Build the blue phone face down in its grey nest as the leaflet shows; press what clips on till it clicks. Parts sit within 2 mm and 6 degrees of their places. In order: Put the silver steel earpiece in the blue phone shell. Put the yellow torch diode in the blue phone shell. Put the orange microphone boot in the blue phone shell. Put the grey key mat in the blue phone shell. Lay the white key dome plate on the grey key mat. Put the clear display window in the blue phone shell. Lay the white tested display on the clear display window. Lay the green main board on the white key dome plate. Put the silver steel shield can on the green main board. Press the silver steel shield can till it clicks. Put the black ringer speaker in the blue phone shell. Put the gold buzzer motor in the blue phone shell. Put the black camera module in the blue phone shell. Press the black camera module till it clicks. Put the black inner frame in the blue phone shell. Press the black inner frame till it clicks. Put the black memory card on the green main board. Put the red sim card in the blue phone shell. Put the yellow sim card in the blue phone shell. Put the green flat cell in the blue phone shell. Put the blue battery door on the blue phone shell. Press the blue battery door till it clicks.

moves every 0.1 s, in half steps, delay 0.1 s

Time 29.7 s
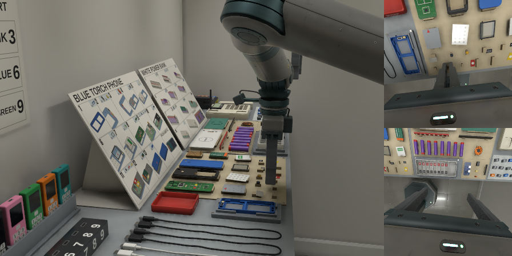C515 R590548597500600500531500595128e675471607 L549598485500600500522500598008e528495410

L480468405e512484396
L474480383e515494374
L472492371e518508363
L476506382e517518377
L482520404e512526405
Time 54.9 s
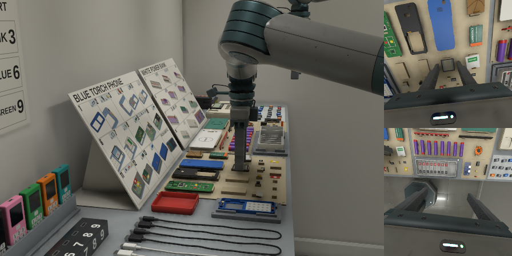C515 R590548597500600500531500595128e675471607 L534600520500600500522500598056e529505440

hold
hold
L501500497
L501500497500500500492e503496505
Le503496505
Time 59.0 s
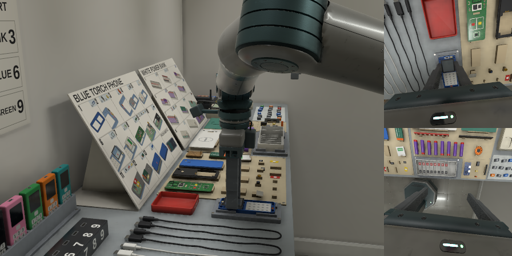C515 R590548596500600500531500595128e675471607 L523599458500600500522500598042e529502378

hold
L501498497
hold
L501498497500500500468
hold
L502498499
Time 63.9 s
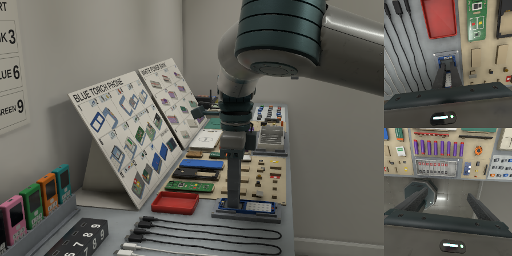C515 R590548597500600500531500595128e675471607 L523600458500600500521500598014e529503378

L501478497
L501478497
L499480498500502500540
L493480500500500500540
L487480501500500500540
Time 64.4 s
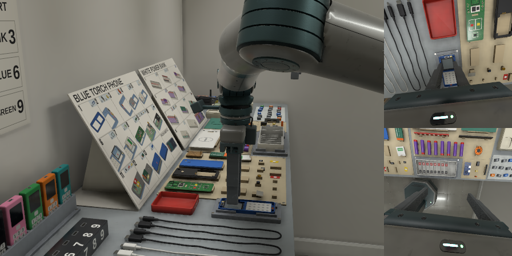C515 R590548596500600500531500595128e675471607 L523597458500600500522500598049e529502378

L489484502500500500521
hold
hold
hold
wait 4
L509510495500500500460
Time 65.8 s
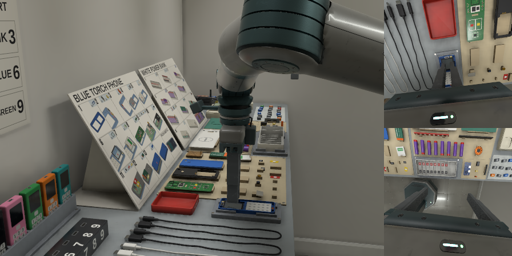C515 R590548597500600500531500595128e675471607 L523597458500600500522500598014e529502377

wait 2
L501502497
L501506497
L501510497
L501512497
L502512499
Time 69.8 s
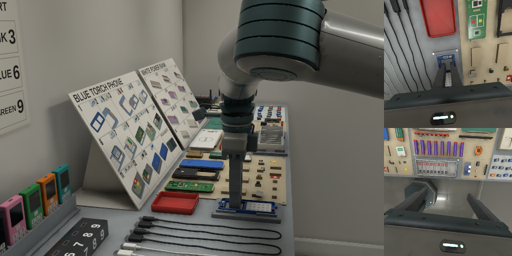C515 R590548596500600500531500595128e675471607 L524601458500600500522500598014e528505378

L497502495500502500500
L498502492
L499500491
L501502490500498500500
L504500491500496500500
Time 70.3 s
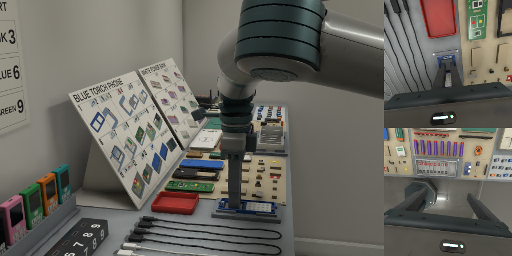C515 R590548597500600500531500595128e675471607 L524601458500600500522500598014e528505378

L506500494500498500500
L509500495500502500500
L508502498
L507500500
L505500504500498500500
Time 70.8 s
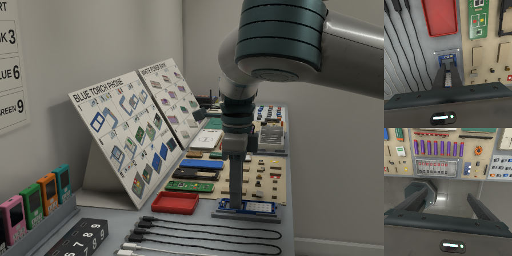C515 R590548597500600500531500595128e675471607 L524601457500600500522500598014e528505377

L503502505
L500500504
L499500503500500500500
L497500499
L498500497
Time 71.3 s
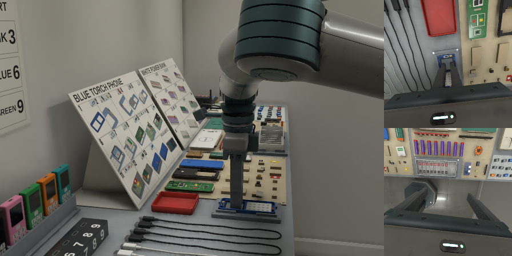C515 R590548596500600500531500595128e675471607 L525601458500600500521500598014e528505378

hold
L500500496
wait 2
L501496497
L501490497
L501482497
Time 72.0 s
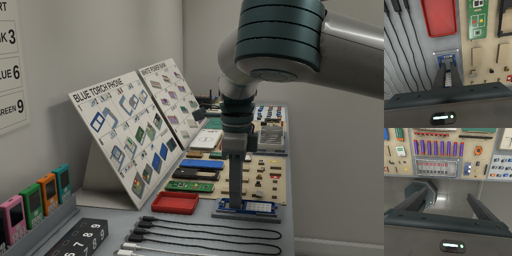C515 R590548597500600500531500595128e675471607 L524601458500600500521500598014e528505378

L502472503
L507468524
L512466553500500500540
L518470587500500500540e487478589
L522474614500498500540e485478617
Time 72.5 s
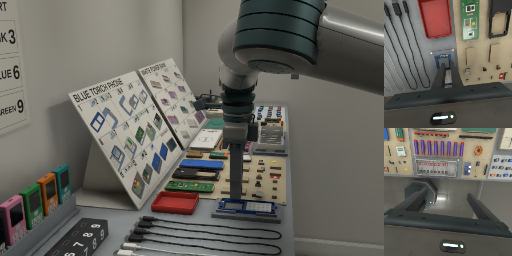C515 R590548596500600500531500595128e675471607 L525596463500600500521500598032e528503380

L525480631e487484633
L527484639e491492639
L528488641501498502500e496498641
L528492641e502502640
L528494641503498501500e508508638
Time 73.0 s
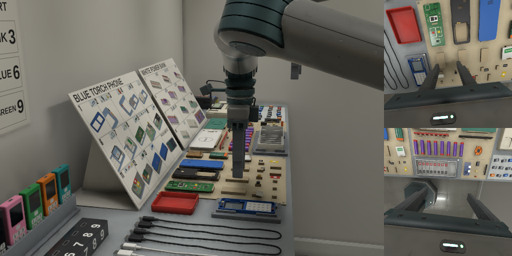C515 R590548597500600500531500595128e675471607 L530592490500600499520501598056e526499406

L527496639e515512637
L528498641503496501500e521518636
L528502641e528522636
L527506639e534526635
L527508635503498501500
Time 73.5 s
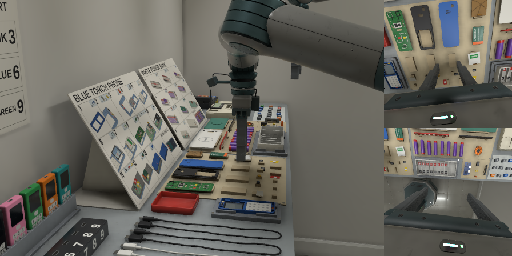C515 R590548597500600500531500595128e675471607 L535592519500600499518501598056e529501435

L523516616
L519522588
L510524554
L505522525
L502514508
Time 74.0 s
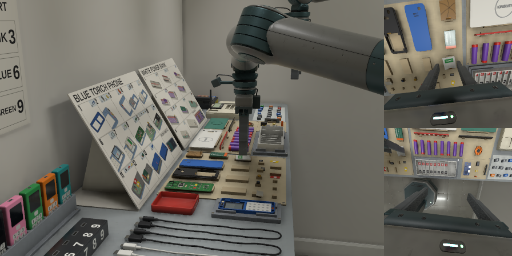C515 R590548597500600500531500595128e675471607 L539596539500600499517500599056e536507456

hold
hold
L501500497
hold
hold
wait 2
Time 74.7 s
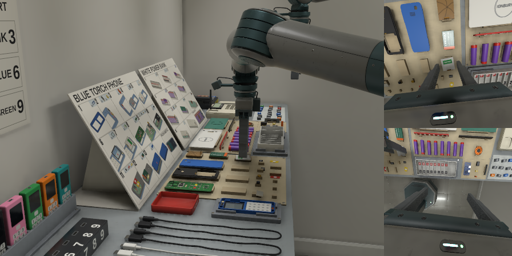C515 R590548597500600500531500595128e675471607 L539598540500600500517500599056e536509457

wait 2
L501504497500494500500
L499510498500490500500
L499514498500490500500
L499512498500494500492
L502510499
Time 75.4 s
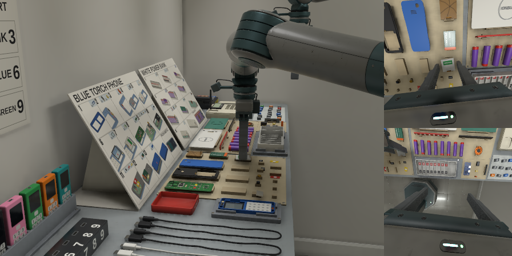C515 R590548597500600500531500595128e675471607 L539600540500600500513500599053e536509457

L502506499
hold
L501500497
L501498497500500500492
hold
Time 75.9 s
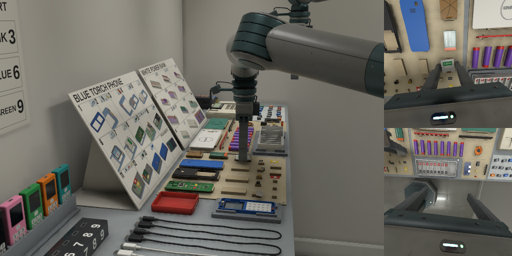C515 R590548597500600500531500595128e675471607 L539601540500600500512500599041e536511458

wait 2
L502494496
L502490496
L501480497
L500472493
L496466472
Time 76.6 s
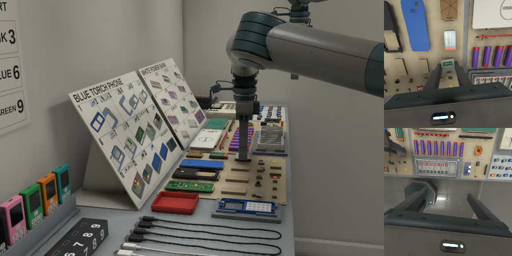C515 R590548597500600500531500595128e675471607 L539600540500600500512500599041e536510458

L490466443500502500500
L484470408e471466418
L479474380500504500500e466464393
L476480363500504500500e464470378
L476486359500506500500e467476371
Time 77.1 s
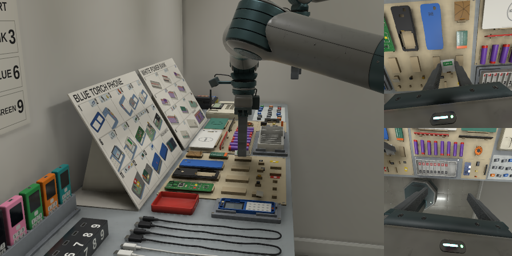C515 R590548597500600500531500595128e675471607 L536594528500600500513500599041e532504445

L477490356499506498500e472484368
L476494355e478488367
L474496356499504498500e485492366
L474498356499504498500
L476500355499506498500
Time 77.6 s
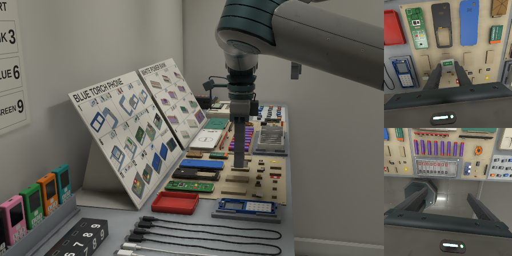C515 R590548597500600500531500595128e675471607 L531592499500600501517499599041e526499417

L476502355497506499500
L474506356e510508365
L475510362498504501500e515510371
L479518380498504501500e516516392
L487524406e514520416
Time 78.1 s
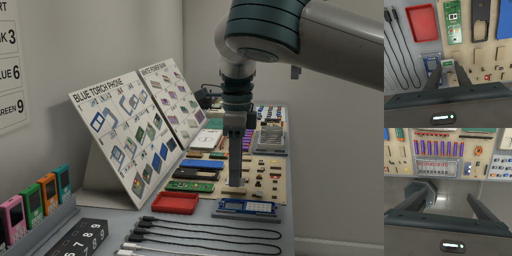C515 R590548596500600500531500595128e675471607 L525593470500600500520500598041e527500388

L491526441e507520452
L496526470499502498500e501516481
L498520489e496514498
L501514497
hold
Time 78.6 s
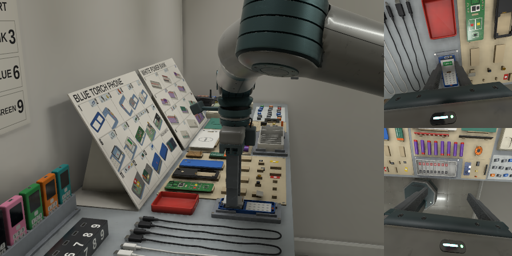C515 R590548596500600500531500595128e675471607 L523598458500600500522500598041e529503377

hold
hold
hold
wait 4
L501498497501500502504
hold
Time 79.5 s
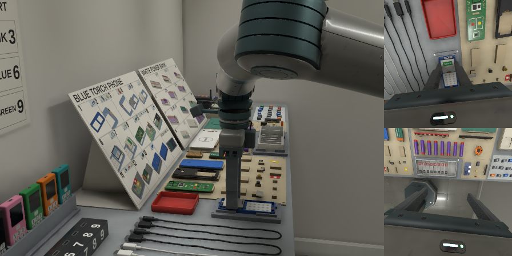C515 R590548596500600500531500595128e675471607 L523599458500600500522500597043e529504378

hold
L501500497500500500500
L501500497500500500468
L499500498
L500500500
L500504500
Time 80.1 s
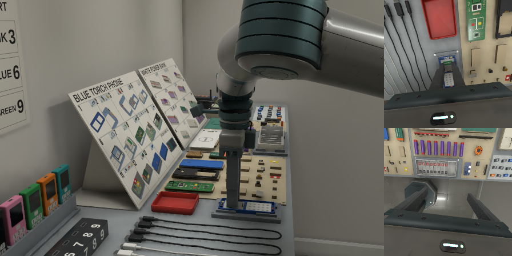C515 R590548596500600500531500595128e675471607 L523599458500600500522500598013e529504377

L502506499
L501508497
L501506497
L501506497
L501498497
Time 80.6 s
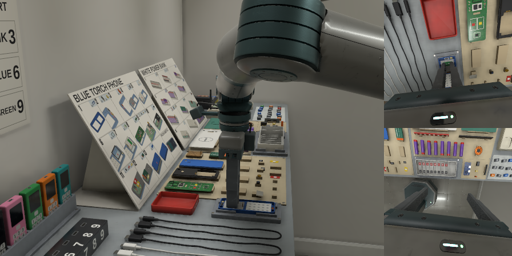C515 R590548596500600500531500595128e675471607 L523600458500600500522500597013e528505378

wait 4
L502498499
hold
L502494499
L502490499
L501480497
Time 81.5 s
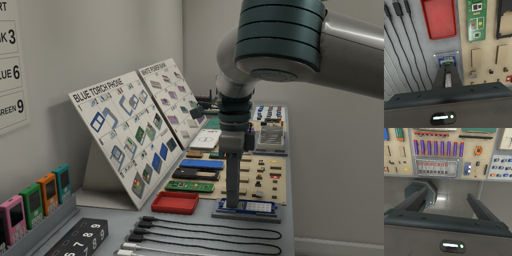C515 R590548596500600500531500595128e675471607 L523600458500600500522500597013e528505378

L498472501
L489464513
L476462530500500500540
L456468556500500500540
L441476573500500500540
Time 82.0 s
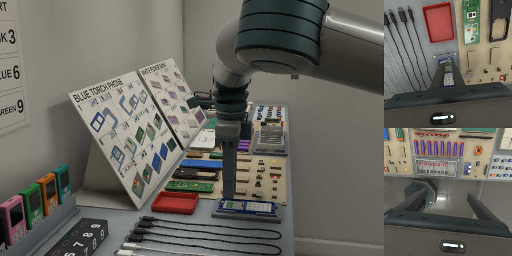C515 R590548596500600500531500595128e675471607 L520594461500600500522500598037e529503379

L430486587500498500511e481504594
L426492591e481508603
L426502591e482518605
L429510585e484528600
L442520568e488530583
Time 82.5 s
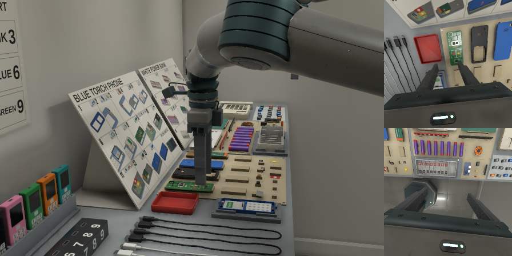C515 R590548597500600500531500595128e675471607 L506592479501600499521500598063e525503397

L459526549
L477528527
L490524510
L498516501
hold
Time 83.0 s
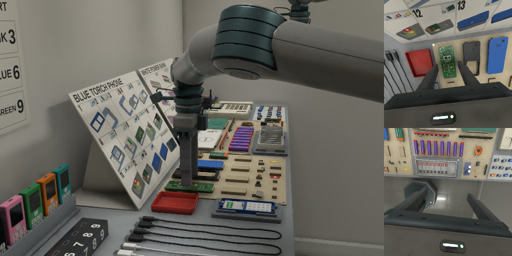C515 R590548597500600500531500595128e675471607 L499597487500600500521500598063e523508408

hold
hold
hold
L499506498
L499512498
L499516498
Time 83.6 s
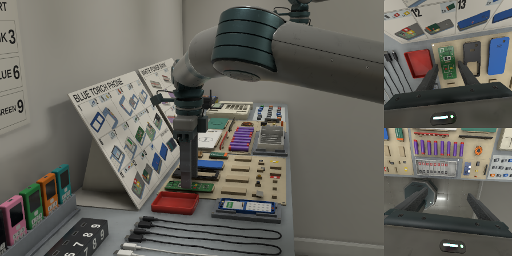C515 R590548597500600500531500595128e675471607 L499599487500600500521500598063e523509408

L502514499500500500492
L502512499
hold
L501504497
hold
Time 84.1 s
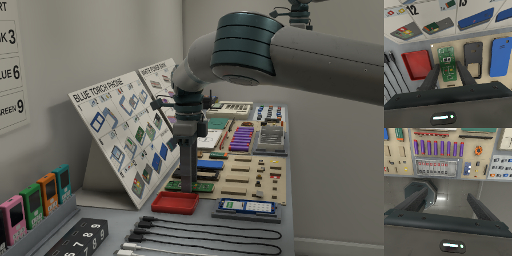C515 R590548597500600500531500595128e675471607 L498601488500600500521500598055e523511409

L501500497500500500491
hold
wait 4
L501494497
L501490497
L502480499
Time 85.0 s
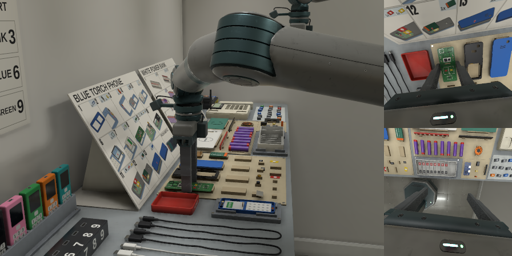C515 R590548597500600500531500595128e675471607 L498602487500600500521500598049e523511409

L504472495
L520464482
L536460463
L560462440e510464434
L579470422e515462418
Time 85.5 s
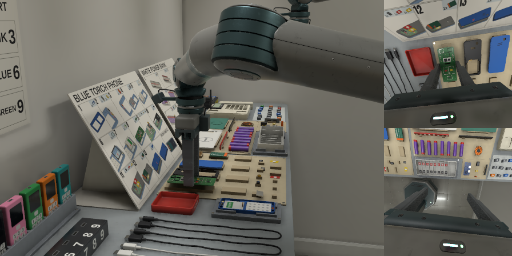C515 R590548597500600500531500595128e675471607 L501596485500600500521500598049e524508406

L593480409
L599488403
L601498402
L597506404e521492409
L585516419e518500427
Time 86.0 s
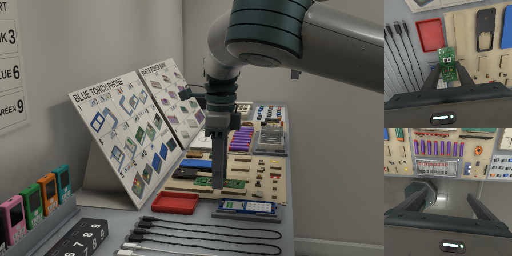C515 R590548596500600500531500595128e675471607 L518592468499600500521500598049e527501387

L565524437e512506449
L540528461
L520528482
L509522492
L504516495
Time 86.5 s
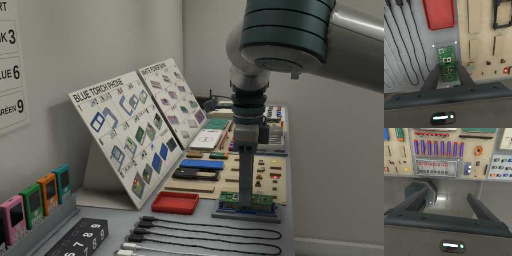C515 R590548596500600500531500595128e675471607 L530597457500600500521500598049e530502376

hold
hold
hold
hold
hold
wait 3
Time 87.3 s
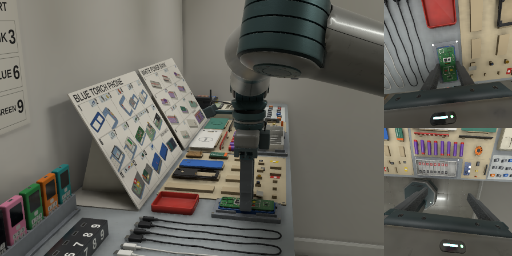C515 R590548596500600500531500595128e675471607 L530599456500600500521500598049e529503376

L502498499500500500504
hold
hold
L502494499
L503492498
L507492496
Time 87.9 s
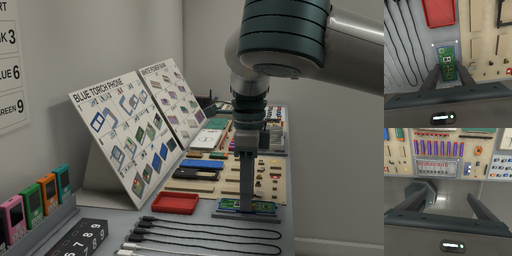C515 R590548597500600500531500595128e675471607 L530599456500600500521500598053e529503376

L511496496
L516498495501500502461
L516498495
L518498494
L516500495
